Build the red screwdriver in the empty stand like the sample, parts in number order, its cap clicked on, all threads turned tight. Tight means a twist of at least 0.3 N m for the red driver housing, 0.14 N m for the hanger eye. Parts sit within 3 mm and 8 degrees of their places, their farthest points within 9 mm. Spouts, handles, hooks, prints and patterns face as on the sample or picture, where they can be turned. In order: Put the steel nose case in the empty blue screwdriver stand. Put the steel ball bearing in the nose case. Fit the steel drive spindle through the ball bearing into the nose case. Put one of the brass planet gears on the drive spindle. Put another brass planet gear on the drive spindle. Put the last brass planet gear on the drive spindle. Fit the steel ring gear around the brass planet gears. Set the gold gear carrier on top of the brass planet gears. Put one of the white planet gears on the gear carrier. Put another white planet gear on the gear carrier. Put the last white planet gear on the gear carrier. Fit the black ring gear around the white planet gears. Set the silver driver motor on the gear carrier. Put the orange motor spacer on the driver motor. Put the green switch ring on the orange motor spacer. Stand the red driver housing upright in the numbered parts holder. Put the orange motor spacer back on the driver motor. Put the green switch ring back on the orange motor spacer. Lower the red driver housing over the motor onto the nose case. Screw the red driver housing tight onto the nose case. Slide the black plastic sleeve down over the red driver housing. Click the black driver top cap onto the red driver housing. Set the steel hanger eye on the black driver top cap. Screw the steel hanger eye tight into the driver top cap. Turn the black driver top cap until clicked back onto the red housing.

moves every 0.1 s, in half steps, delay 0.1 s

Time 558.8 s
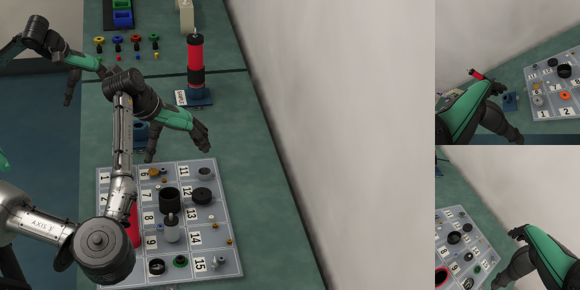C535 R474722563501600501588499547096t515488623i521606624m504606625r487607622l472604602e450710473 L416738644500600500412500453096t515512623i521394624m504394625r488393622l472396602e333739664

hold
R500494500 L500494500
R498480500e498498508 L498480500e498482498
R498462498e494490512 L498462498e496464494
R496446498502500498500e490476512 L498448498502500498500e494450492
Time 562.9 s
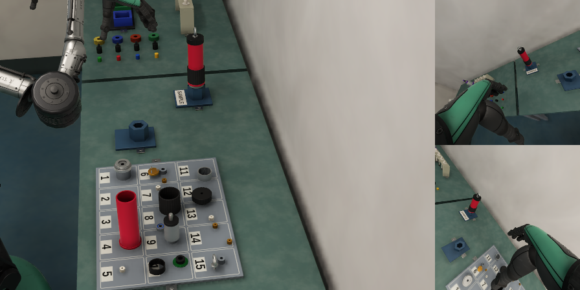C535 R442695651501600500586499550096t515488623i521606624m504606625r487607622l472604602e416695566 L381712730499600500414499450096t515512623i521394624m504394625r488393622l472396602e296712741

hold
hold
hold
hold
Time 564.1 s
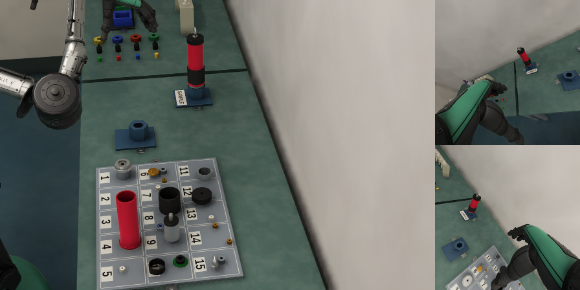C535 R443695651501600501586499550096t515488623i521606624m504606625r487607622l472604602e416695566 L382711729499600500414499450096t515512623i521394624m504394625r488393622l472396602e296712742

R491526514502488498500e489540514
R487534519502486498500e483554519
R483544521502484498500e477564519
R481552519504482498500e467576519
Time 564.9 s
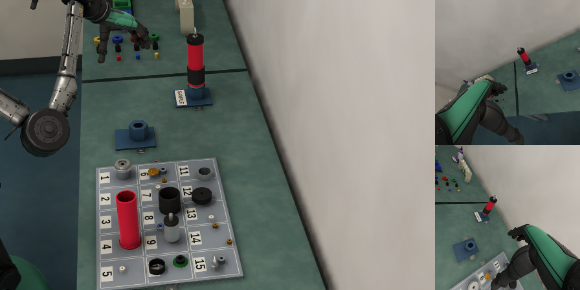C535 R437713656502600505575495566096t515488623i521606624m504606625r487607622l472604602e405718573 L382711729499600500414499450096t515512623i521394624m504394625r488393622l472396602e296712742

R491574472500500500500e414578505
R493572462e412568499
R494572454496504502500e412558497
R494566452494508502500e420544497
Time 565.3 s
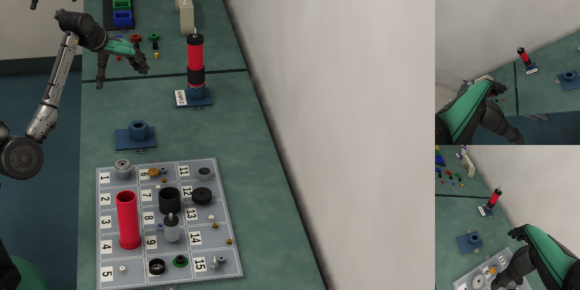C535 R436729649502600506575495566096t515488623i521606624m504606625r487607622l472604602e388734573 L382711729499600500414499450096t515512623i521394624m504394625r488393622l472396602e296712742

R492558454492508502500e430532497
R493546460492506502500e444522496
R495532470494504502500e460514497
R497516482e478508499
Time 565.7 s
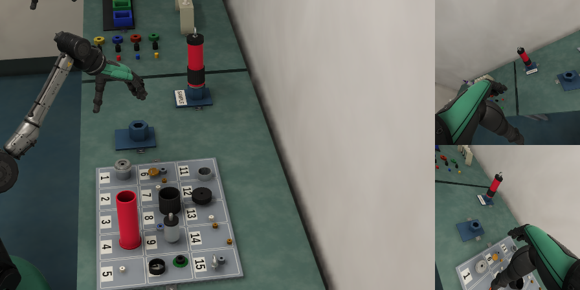C535 R434740640500600501578499562096t515488623i521606624m504606625r487607622l472604602e373742573 L382711729499600500414499450096t515512623i521394624m504394625r488393622l472396602e296712742

hold
R500500500
hold
hold
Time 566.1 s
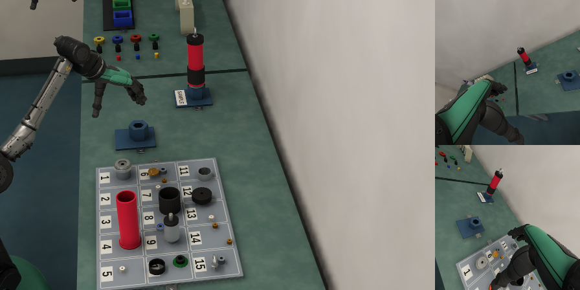C535 R434741639500600500578500562096t515488623i521606624m504606625r487607622l472604602e370743572 L382711729499600500414499450096t515512623i521394624m504394625r488393622l472396602e296712742

hold
Rr500497501
Ri501500500m501500500r500476499l501488505
Ri502500500m502500500r501442481l504457504
Ri502500500r502442455l507438480
Rr502465452l505452456
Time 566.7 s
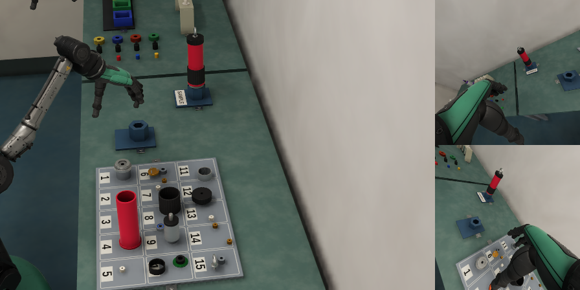C535 R434741639500600500578500562096t515488623i522605624m505606625r487574619l473585609e370743572 L382711729499600500414499450096t515512623i521394624m504394625r488393622l472396602e296712742

Rr501491470l502481458
Rr501499490l500499480
Rl501501495
R500506500t500504501i500493501m500496500r500501495l501501496 L502502500500502498500
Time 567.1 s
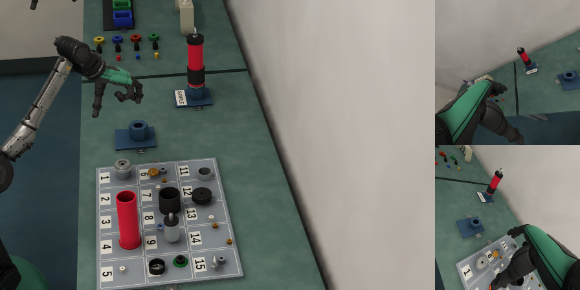C535 R434741639500600500578500562096t515488623i523606624m506606625r490540571l478538563e370743572 L382711729499600500414499450096t515512623i521394624m504394625r488393622l472396602e296712742

R500522500t500509501i500488501m500491500 L510506504498508494500
R500544498t500511501i501486500m500488500 L522512509496514490500
R500568498500502500500t500513500i501488500m500488500 L535518515493522484500
R500586498t500512500i500490500m500488500 L543524518491528478500
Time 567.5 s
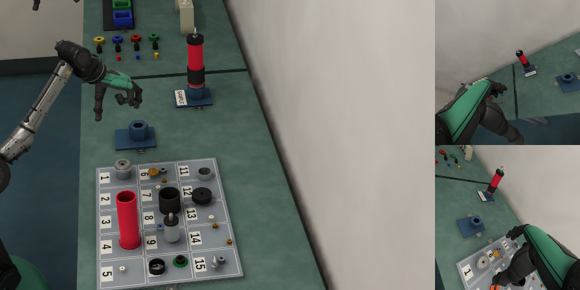C535 R434746639500600500578500562084t515497624i523593625m506597625r490540566l479539559e368743571 L384712730503600498411502454096t515512623i521394624m504394625r488393622l472396602e295713741

R500594500t500510500i500494500m500489500 L547526520493530474500
R502594500m501495500 L547528518493530474500
R502594500t500502500i500499500m501500500 L549528518495530472500
R502586498t500509500i500495500m500497500r500500499l500500499 L549528518497530472500
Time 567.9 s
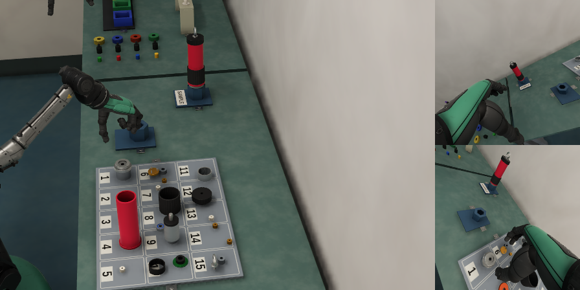C535 R435764639500600500579500561059t515509624i524583625m506584625r490540566l479539559e360744567 L394718733517598491405514473096t515512623i521394624m504394625r488393622l472396602e290717738

R500566498500502498500t499500500i500499500m500499500r501500500l500499500 L549528518497530472500
R500542500t500499500i500501500m500499500r500500501l500500501 L549528518499530472500
R500520500r500500501 L549530516499528470500
L549532516501528470500
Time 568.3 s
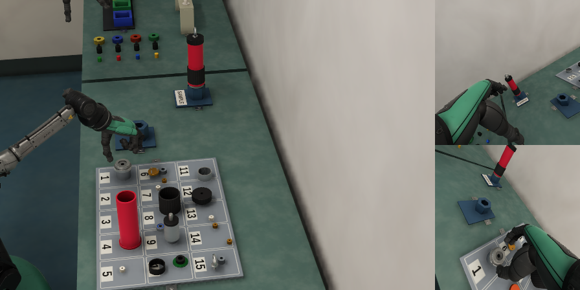C535 R435778638500600500579500561056t515512624i524582625m506583625r490540566l479539559e355744566 L404723737533593484406532493096t515512623i521394624m504394625r488393622l472396602e290721735

L549536516503526470500
L549538516503526470500
L547546514505526470500
R500500500 L547554516505524470500
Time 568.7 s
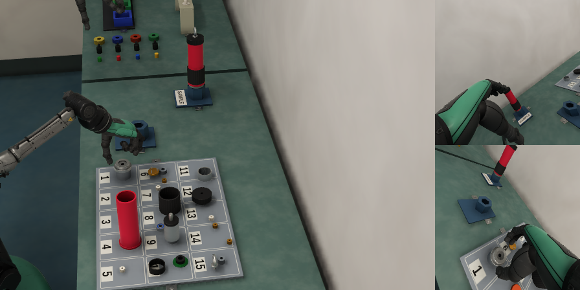C535 R435779638500600500579500561057t515511624i524583625m506583625r490540567l479539560e355744566 L415730741548585477415551510096t515512623i521394624m504394625r488393622l472396602e296726731

L547566516507522472500
L542578512507520474500
L534590509507516478500
L524590507505512484500
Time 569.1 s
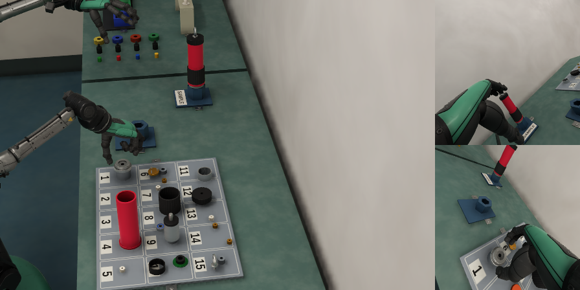C535 R435779638500600500580500561057t515511624i524583625m506583625r490540567l479539560e355744566 L424743744560575471429566525096t515512623i521394624m504394625r488393622l472396602e309729724

L512574504504506492500
L504552502502502496500
L500526500
hold
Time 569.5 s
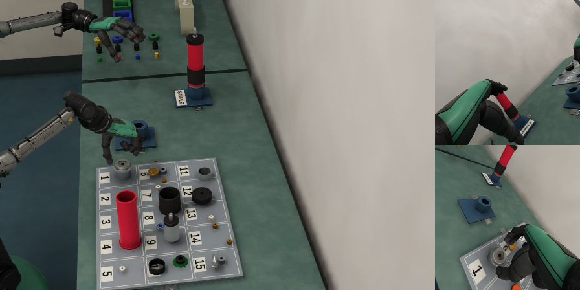C535 R435779638500600500580500561057t515511624i524583625m506583625r490540567l479539560e355744566 L428758745564570469436571530096t515512623i521394624m504394625r488393622l472396602e319729720

hold
hold
hold
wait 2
R498514502
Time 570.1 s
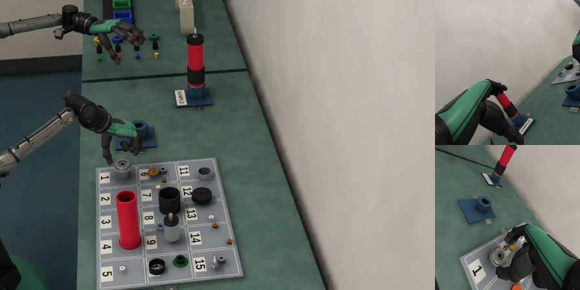C535 R435779638500600500580500561057t515511624i524583625m506583625r490540567l479539560e355744566 L428759745564570469436571530096t515512623i521394624m504394625r488393622l472396602e319729720

R498530504500498500500
R498538504 L500500500
R500532502
R500518500
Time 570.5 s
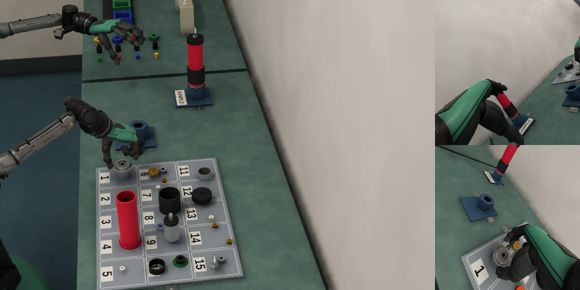C535 R435784639500600500579500561057t515511624i524583625m506583625r490540567l479539560e354745566 L428759745564571469436571530096t515512623i521394624m504394625r488393622l472396602e319729720

R500506500
hold
hold
Rt500503500i500497500m500497500
Rt500505500i500495500m500495500
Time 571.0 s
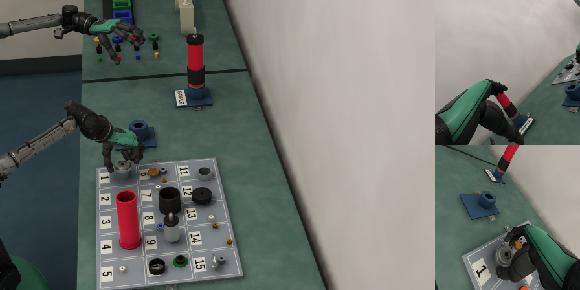C535 R435787639500600500579500561057t515511624i524583625m506583625r490540567l479539560e354745566 L428759745564570469436571530096t515512623i521394624m504394625r488393622l472396602e319728720

Rt500505500i500495500m500495500
Rt500504500i500495500m500495500
Rt500504500i500495500m500495500
Rt500499500i500495500m500495500
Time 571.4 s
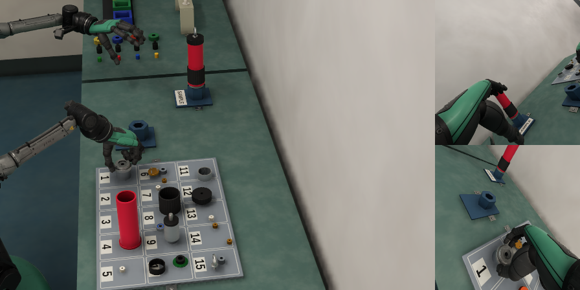C535 R435787639500600500579500561046t515515625i524576625m506577625r490540567l479539560e354745566 L428759745564570469436571530096t515512623i521394624m504394625r488393622l472396602e319728720

Ri500495500m500495500
Ri500495500m500500499
Ri500495500m500501500
Rt500504500i500499500m500498500r500500499
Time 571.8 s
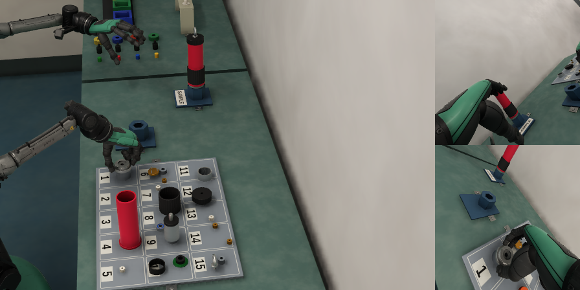C535 R435787639500600500579500561044t515514625i524571626m506573625r490540567l479539560e354745566 L428759745564570469436571530096t515512623i521394624m504394625r488393622l472396602e319728720

Rt501511499i499497499m500494499r500500498l500500498
Rt501518497i499494498m500491497r500500497l501500497
Rt501516497i499493498m500493498r500500497
Rt500512499i499494499m500494499r500500497l501501497
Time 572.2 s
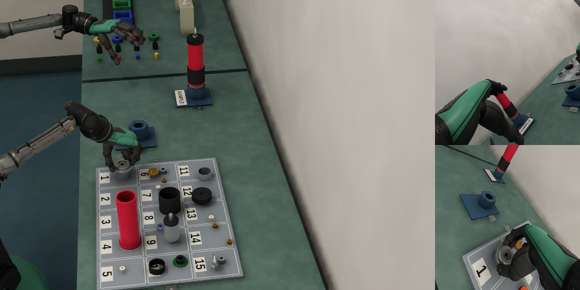C535 R435787639500600500579500561040t515516624i524570625m507572625r490540564l479539558e354745566 L428759745564570469436571530096t515512623i521394624m504394625r488393622l472396602e319728720

Rr500500497
Rt500511498r500500497l500500498
Rt501512498r500500497l500500498
R500498500
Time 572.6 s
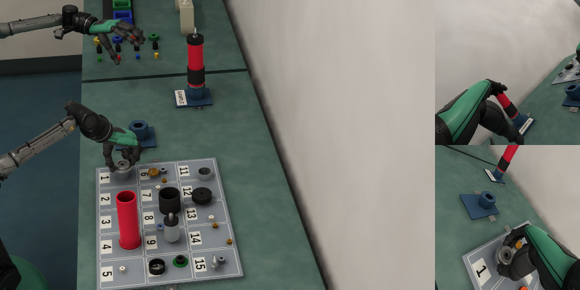C535 R435787639500600500579500561040t515516624i524570625m507572625r490540561l479540555e354745566 L428759745564570469436571530096t515512623i521394624m504394625r488393622l472396602e319728720

R500482500r500501497l500501498
R500464500
R500450504m499494498l500501498
R501446514t500508499i500496500m499496499r499501499
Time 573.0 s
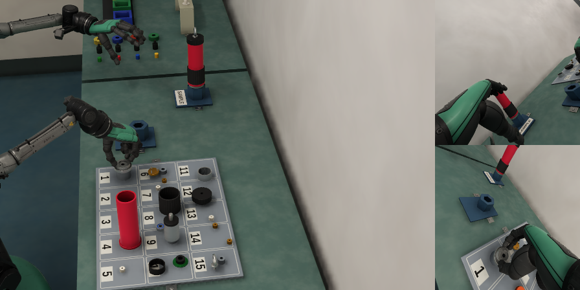C535 R435782639500600500579500561026t516525623i523565624m507567624r490541558l479541552e355745566 L428759745564570469436571530096t515512623i521394624m504394625r488393622l472396602e319728720

R508446546t500506499i500495499m500495499
R511452576t499496502i501502501m500501502r500499509l501498508
R510470564t499498502i501499501m500498502
Rt499500501m500498501
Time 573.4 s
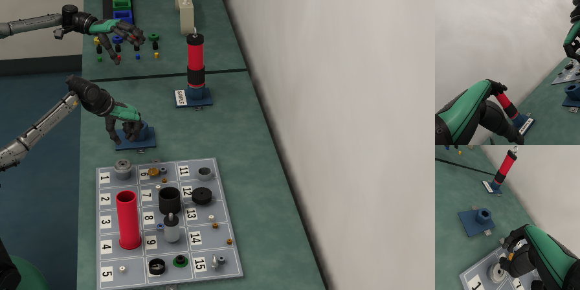C535 R436772650500600500579500561021t515528624i523564625m506564625r490540562l479540556e360745573 L428759745564571469436571530096t515512623i521394624m504394625r488393622l472396602e319728720

Rt500505500i500496500m500495500
Rt500505500i500495500m500495500
R500498498t500504500i500495500m500495500
Rt500504500i500495500m500495500
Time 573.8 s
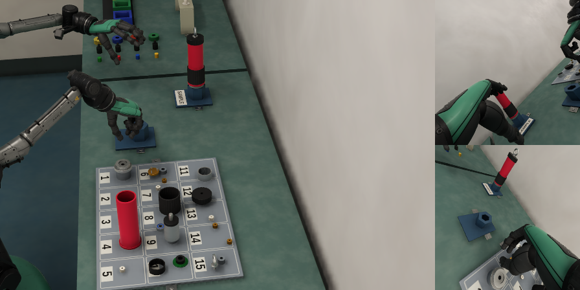C535 R437771651500600500579500561012t515532624i524559625m506559625r490540566l479539560e362745576 L428759745564571469436571530096t515512623i521394624m504394625r488393622l472396602e319729720

R500500502t500504500i500495500m500495500
Rt500504500i500495500m500495500
Rt500504500i500495500m500495500
R500498496t500498500i500506500m500506500
